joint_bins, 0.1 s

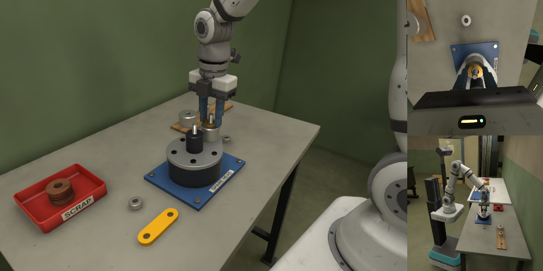R joints 0 14 120 0 45 78, 486 0 138, 1 0 -100, -98 -22 -1, 35. Torso joints 462. Base. Camera 73 395 432, 64 -57 -52, -66 -75 2

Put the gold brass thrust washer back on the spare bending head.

128 128 128 128 128 128 71 128 128 128 128
